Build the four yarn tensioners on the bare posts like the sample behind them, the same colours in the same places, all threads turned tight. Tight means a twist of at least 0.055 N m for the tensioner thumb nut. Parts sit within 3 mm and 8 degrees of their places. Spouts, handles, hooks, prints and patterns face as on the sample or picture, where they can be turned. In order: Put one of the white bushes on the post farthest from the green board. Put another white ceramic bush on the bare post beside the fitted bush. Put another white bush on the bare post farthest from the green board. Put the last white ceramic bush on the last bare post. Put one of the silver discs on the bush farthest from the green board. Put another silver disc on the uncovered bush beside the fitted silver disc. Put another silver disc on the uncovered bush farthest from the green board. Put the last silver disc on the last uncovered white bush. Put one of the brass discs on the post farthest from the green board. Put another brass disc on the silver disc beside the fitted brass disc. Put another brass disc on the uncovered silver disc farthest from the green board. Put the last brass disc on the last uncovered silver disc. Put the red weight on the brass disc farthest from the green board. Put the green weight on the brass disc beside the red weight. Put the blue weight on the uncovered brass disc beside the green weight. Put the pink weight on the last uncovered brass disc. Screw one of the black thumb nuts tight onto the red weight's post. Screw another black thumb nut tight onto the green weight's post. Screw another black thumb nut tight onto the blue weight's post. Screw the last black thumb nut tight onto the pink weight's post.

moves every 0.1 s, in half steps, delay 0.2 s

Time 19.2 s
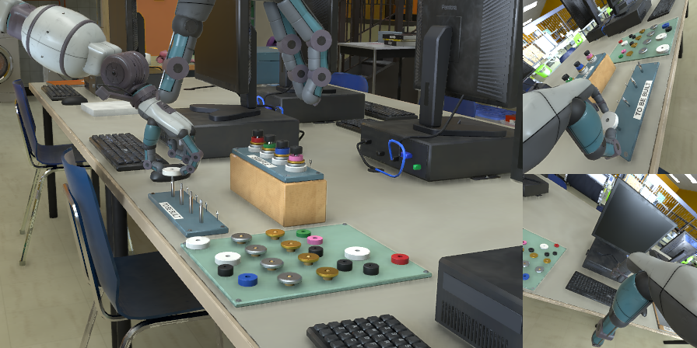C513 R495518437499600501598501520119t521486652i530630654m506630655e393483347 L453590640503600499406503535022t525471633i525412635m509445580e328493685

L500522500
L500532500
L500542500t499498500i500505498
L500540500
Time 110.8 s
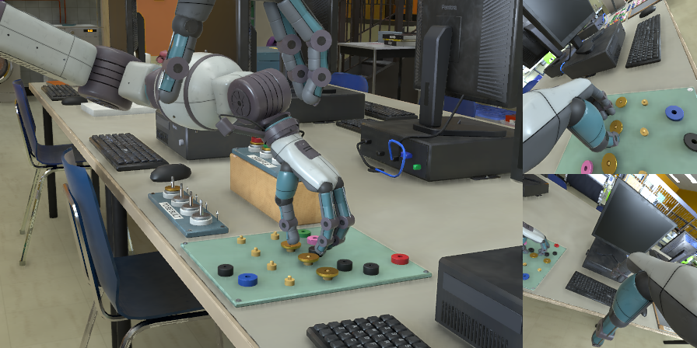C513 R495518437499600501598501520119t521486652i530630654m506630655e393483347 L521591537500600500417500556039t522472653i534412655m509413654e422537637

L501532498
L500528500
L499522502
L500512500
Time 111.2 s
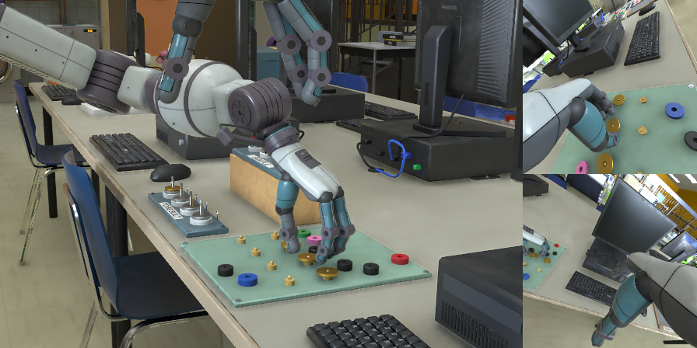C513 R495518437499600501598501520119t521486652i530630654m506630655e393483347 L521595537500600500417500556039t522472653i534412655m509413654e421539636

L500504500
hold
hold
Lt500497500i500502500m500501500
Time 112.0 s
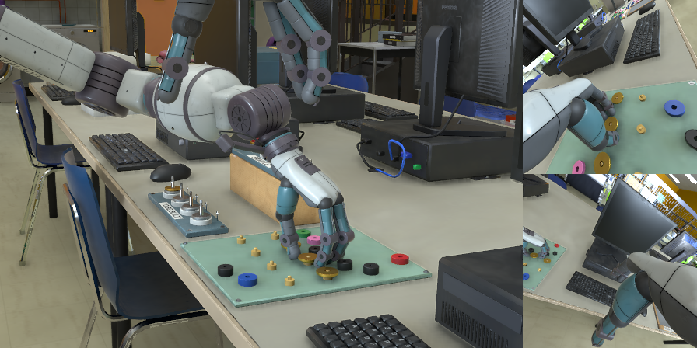C513 R495518437499600501598501520119t521486652i530630654m506630655e393483347 L521597537500600500417500556033t522469653i534416655m509415654e421540636

Lt500501500i500501500
Lt500497499i499503499m500500499
Lt501492499i499503499m500500499
Lt501491498
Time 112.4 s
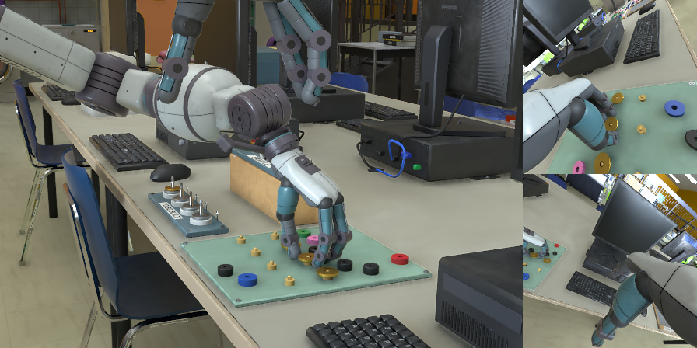C513 R495518437499600501598501520119t521486652i530630654m506630655e393483347 L521597537500600500417500556030t521469653i534419655m509419654e421540636

L499502502t501493499
L499500502i499504499m500502500
L500496500
L500490500
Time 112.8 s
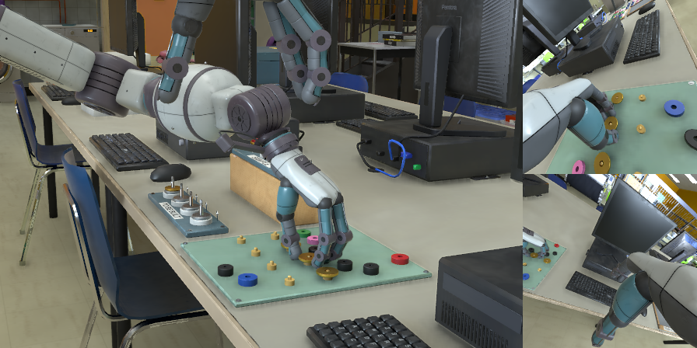C513 R495518437499600501598501520119t521486652i530630654m506630655e393483347 L521597537500600500417500556028t522467653i534418655m509418654e421540636

L500482500
L500478500
L500484500e504488505
hold
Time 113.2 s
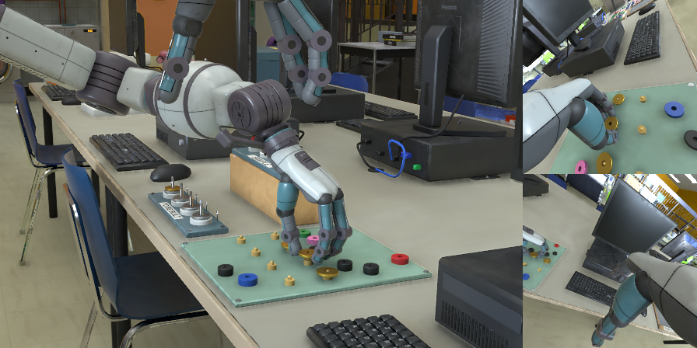C513 R495518437499600501598501520119t521486652i530630654m506630655e393483347 L521594537500600500417500556028t522467653i533419655m509418654e421539636

hold
hold
L500488500
L499472502
L495452509
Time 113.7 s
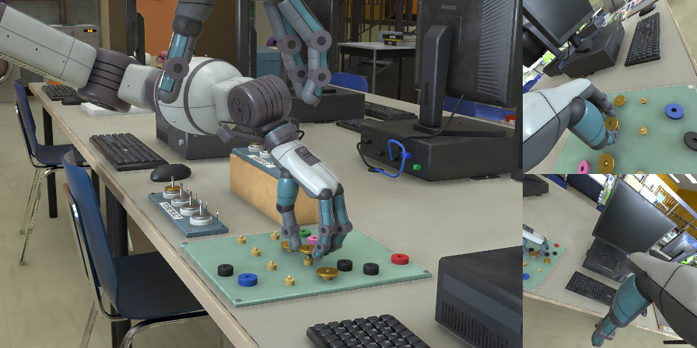C513 R495518437499600501598501520119t521486652i530630654m506630655e393483347 L521593537500600500417500556028t522467653i533419655m509418654e422538637

L488444518
L467448544500502500500
L448462570500504500500e449470568
L439478587e432472579
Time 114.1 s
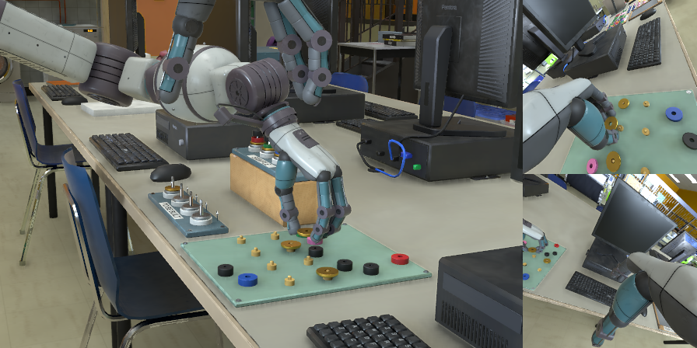C513 R495518437499600501598501520119t521486652i530630654m506630655e393483347 L519583540500600500418500557028t522467653i533419655m509418654e419533642

L435490590499502502500e424478577
L435500590499504502500e418484571
L435498590e415478568
L435498590501502503500e414470565
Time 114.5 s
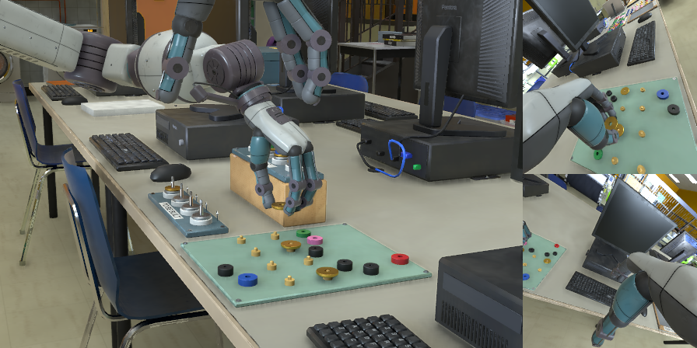C513 R495518437499600501598501520119t521486652i530630654m506630655e393483347 L506579557501600500419501558028t522467653i533419655m509418654e404529658

L434500592501502503500
L435500590499504502500
L435500590
L437498591499502502500
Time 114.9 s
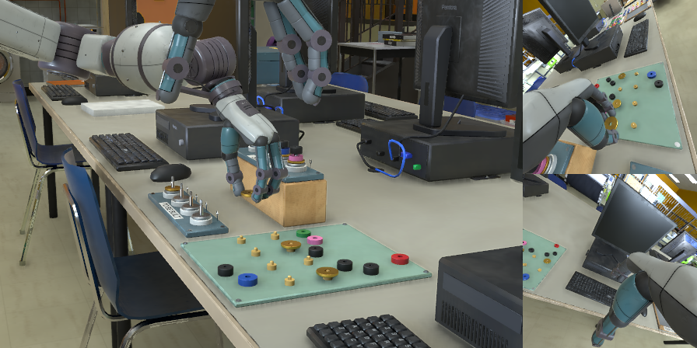C513 R495518437499600501598501520119t521486652i530630654m506630655e393483347 L495579574501600500420500560028t522467653i533419655m509418654e390524668

L437500591501502503500
L435498590501504503500
L435498590e407448533
L435498590500502500500e408444527
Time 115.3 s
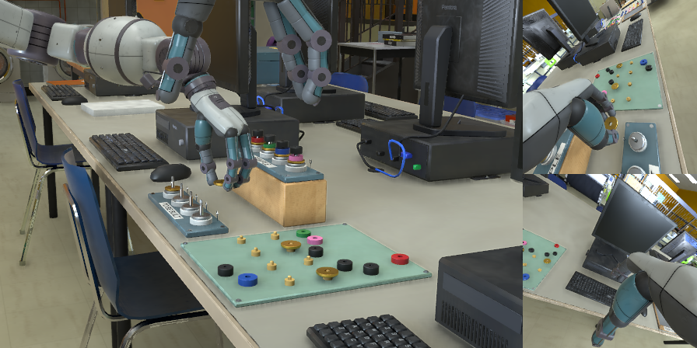C513 R495518437499600501598501520119t521486652i530630654m506630655e393483347 L479579595500600500421500562028t522467653i533419655m509418654e365515680

L439498587500504500500t499494499i500504499
L445500575
L456500560
L470500543501502503500
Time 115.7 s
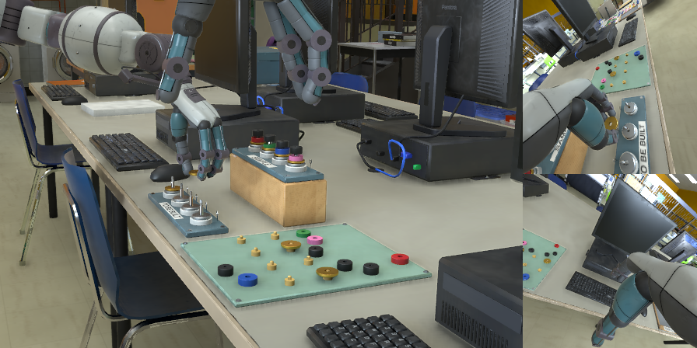C513 R495518437499600501598501520119t521486652i530630654m506630655e393483347 L467578612501600500423501563028t521467653i534419655m509418654e350506684

L481500531
L489500517
L495500509
Lt502494499m500503499
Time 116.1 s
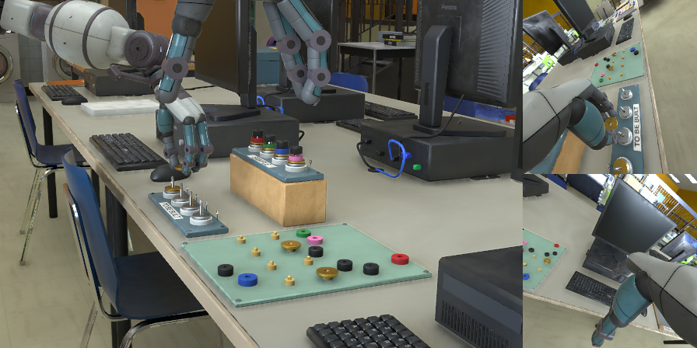C513 R495518437499600501598501520119t521486652i530630654m506630655e393483347 L460578622500600500424500564028t520467653i534419655m509418655e341500685

L500500500
hold
hold
L499508502496500498500
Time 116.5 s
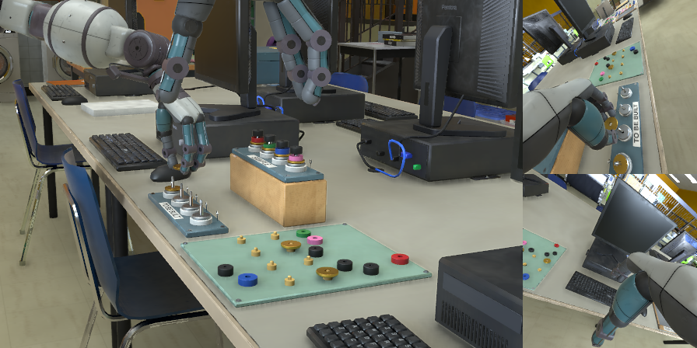C513 R495518437499600501598501520119t521486652i530630654m506630655e393483347 L460578623500600500423500564028t521467653i534419655m509418654e340500685

L499518502495500497500
L497526501495500497500
L498528499496502495500
L498524499
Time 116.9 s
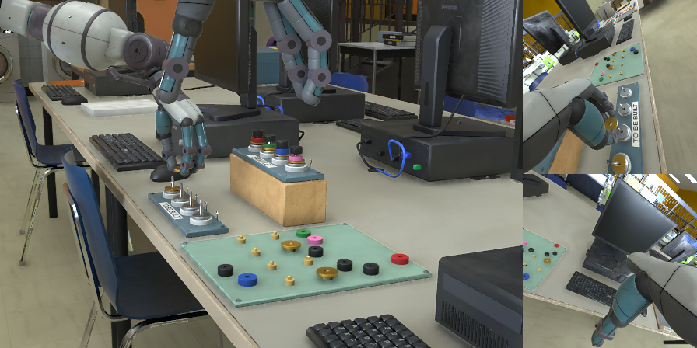C513 R495518437499600501598501520119t521486652i530630654m506630655e393483347 L459580623501600499423502564028t521467653i534419655m509418654e339500685

L500518500
L500518500
L500518500
L500520500
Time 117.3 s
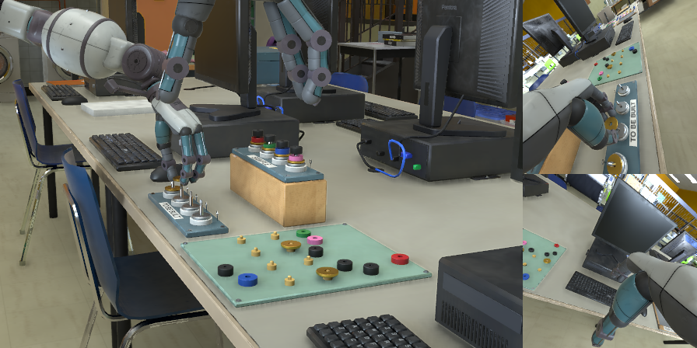C513 R495518437499600501598501520119t521486652i530630654m506630655e393483347 L459585623503600497424504565028t521467653i534419655m509418654e339501685

L500520500
L500522500
L500522500
L500520500
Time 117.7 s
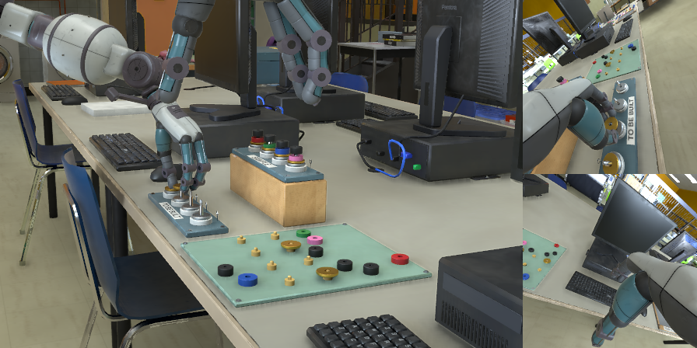C513 R495518437499600501598501520119t521486652i530630654m506630655e393483347 L459590623503600497424504565028t521467653i534419655m509418654e340503685

L500516500
L500510500
hold
hold
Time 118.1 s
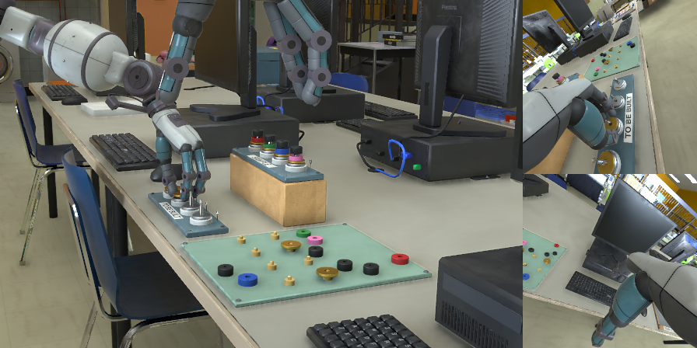C513 R495518437499600501598501520119t521486652i530630654m506630655e393483347 L459593623503600497424504565028t521467653i534419655m509418654e340504685

L500498500t501495499i500502499m500502499
Lt500498500i500501500m500501500
L500496500t500501500i500499500m500499500
L500494500
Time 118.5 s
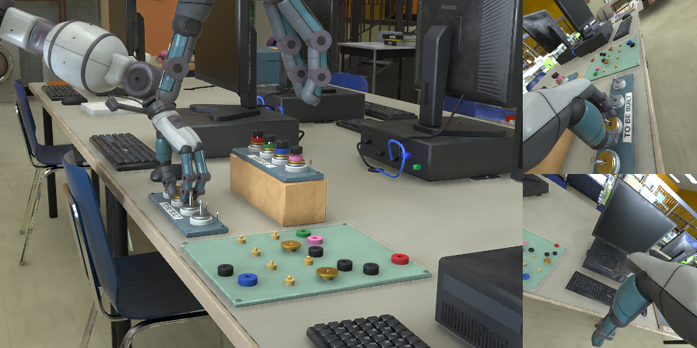C513 R495518437499600501598501520119t521486652i530630654m506630655e393483347 L459594623503600497424504565028t521467653i534419655m509419654e340505685

L500486500t500501500i500499500m500499500
L500476500t500501500i500499500m500499500
L500456500t500503500i500497500m500497500
L502440496i500495500m500495500
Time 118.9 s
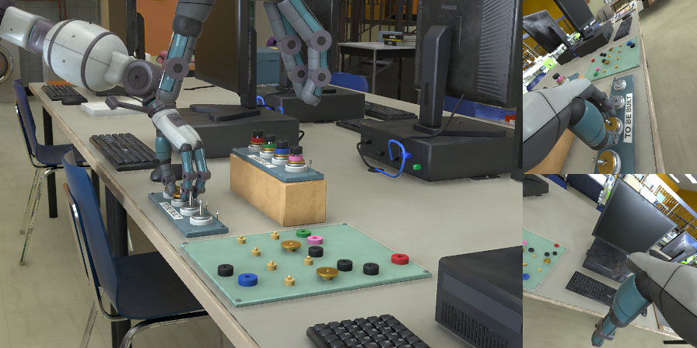C513 R495518437499600501598501520119t521486652i530630654m506630655e393483347 L459593623503600497424504565031t521469654i534418655m509417655e340504685

L516432475m500496500
L535438448499498502500e539506499
L551464423i499499500e570530493
L562488411e586542488
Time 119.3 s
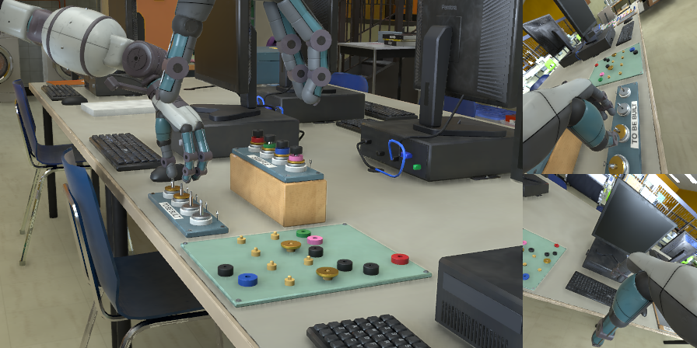C513 R495518437499600501598501520119t521486652i530630654m506630655e393483347 L460581621503600497424504565038t521471654i534413655m509413655e340501685

L566504404502500501500
L566504404
L563506405
L562504404501498498500
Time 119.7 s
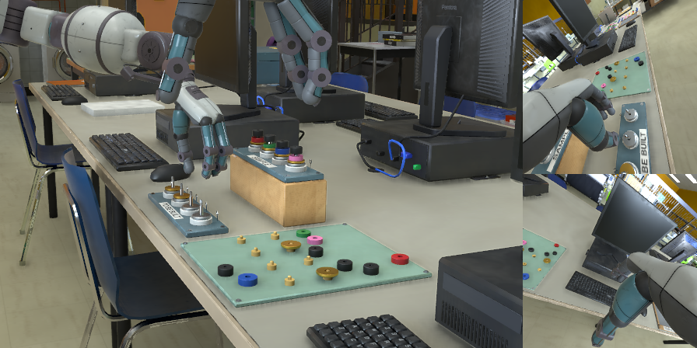C513 R495518437499600501598501520119t521486652i530630654m506630655e393484347 L472577603502600497423503564039t521472653i533412655m509412655e357509683

L563504405e598540458
L563504405e598536453
L563504405500500500500e598534446
L563504405e596534441
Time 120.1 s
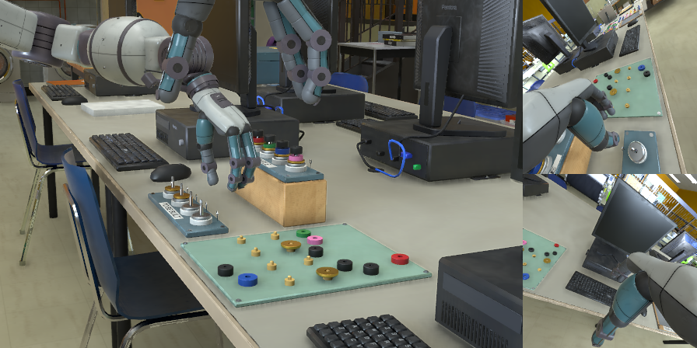C513 R495518437499600500598501520119t521486652i530630654m506630655e393484347 L487578581501600498423503564039t521472653i533412655m509412655e383521672

L563504405501498498500e594530437
L562506404e588528434
L563502405501500498500
L565502406503500499500
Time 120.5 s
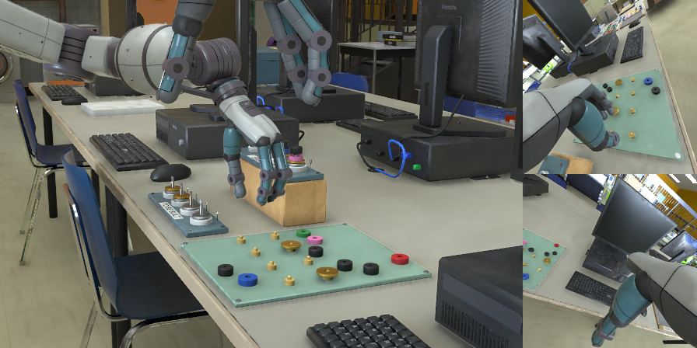C513 R495518437499600500598501520119t521486652i530630654m506630655e393484347 L499579563501600498423502563039t521472653i533412655m509412655e398527663

L563506405
L563506405e576512419
L562512406500498500500e573508417
L560518410
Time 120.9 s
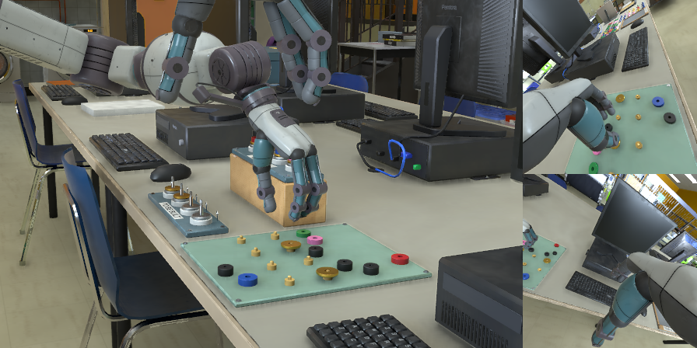C513 R495518437499600500598501520119t521486652i530630654m506630655e393484347 L512579543500600499422501563039t521472653i533412655m509412655e417531646

L549530427
L535538448
L519540474501500498500
L508532490
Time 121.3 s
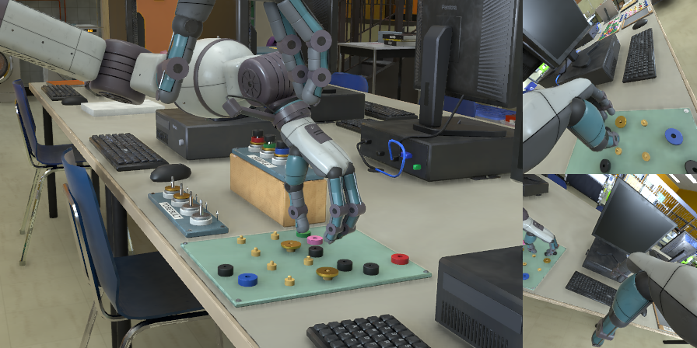C513 R495518437499600501598501520119t521486652i530630654m506630655e393484347 L525584523499600499422500562039t521472653i533412655m509412655e432534626

L501520498
L500512500
hold
hold
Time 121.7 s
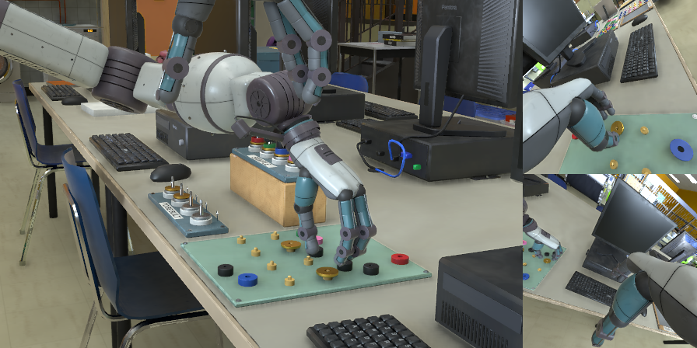C513 R495518437499600501598501520119t521486652i530630654m506630655e393484347 L527590521500600500422500562039t521472653i533412655m509412655e432537624

hold
L499512502
L499526502
L500534500
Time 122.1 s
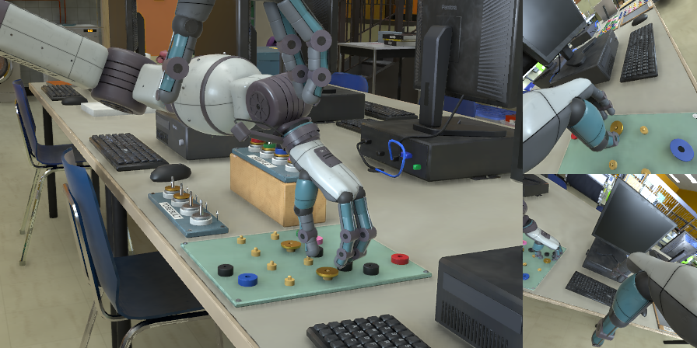C513 R495518437499600501598501520119t521486652i530630654m506630655e393484347 L527591521500600500422500562039t521472653i533412655m509412655e432537624

L500530500e497508496
L500522500e498502499
L500512500
L500506500
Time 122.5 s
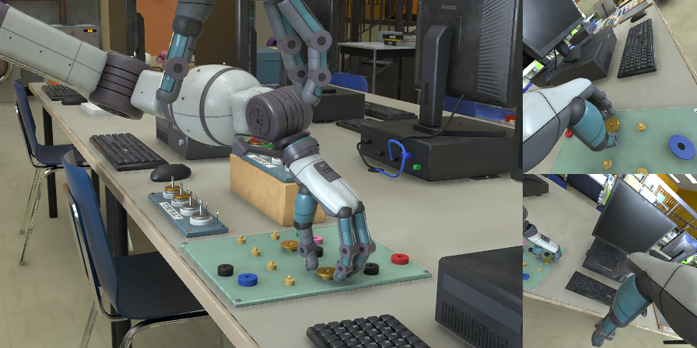C513 R495518437499600501598501520119t521486652i530630654m506630655e393483347 L527597521500600500422500562039t521472653i533412655m509412655e431539623

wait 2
Lt501497500i500503500m500502500
Lt500494500i500506500m500505500
Lm500505500
Lt500494500i500506500m500505500
